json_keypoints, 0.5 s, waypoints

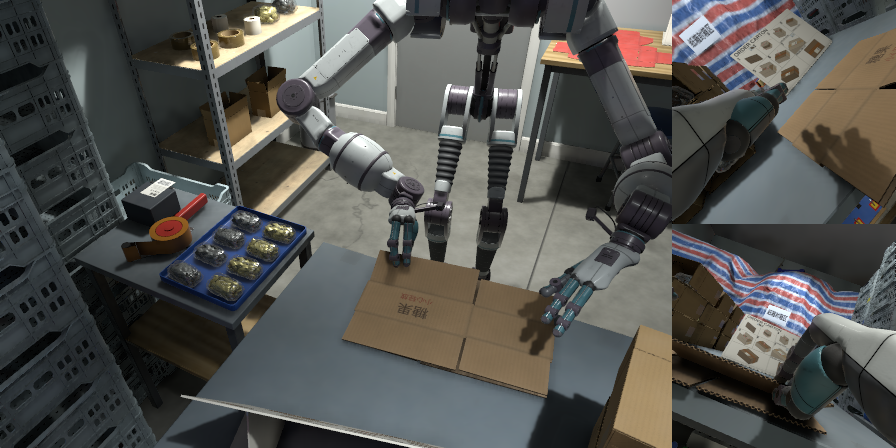R 734 -121 49, 82 14 -55, 56 -9 82, 0, tips 22 38 152, 29 55 152, 4 58 153. L 847 269 73, 29 -9 -95, -81 51 -29, 35, tips 72 -128 91, 38 -177 120, 6 -189 126. Base. Camera 1673 34 913, -74 -26 -62, -29 96 -5
{"right": {"points": [635.5, -137.8, 115.4, 728.6, -120.5, 41.0, 739.9, -122.3, 57.4], "thumb": [21.9, 37.9, 151.6], "index": [29.2, 55.4, 152.1], "middle": [3.8, 58.4, 153.4]}, "left": {"points": [813.0, 280.3, 187.9, 825.0, 283.5, 65.4, 869.4, 255.3, 81.4], "thumb": [72.1, -128.0, 91.5], "index": [38.1, -177.3, 119.8], "middle": [6.2, -189.5, 126.1]}, "base": [0.0, 0.0, 0.000]}

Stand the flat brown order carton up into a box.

{"right": {"points": [642.8, -156.9, 182.0, 727.7, -139.6, 98.4, 740.6, -140.9, 113.6], "thumb": [25.2, 68.6, 139.9], "index": [28.4, 36.2, 141.7], "middle": [7.4, 47.7, 147.3]}, "left": {"points": [839.7, 320.5, 220.1, 822.0, 281.8, 104.5, 872.5, 263.9, 115.8], "thumb": [72.3, -128.4, 91.7], "index": [38.0, -177.3, 119.9], "middle": [6.2, -189.4, 126.2]}, "base": [0.0, 0.5, 0.000]}
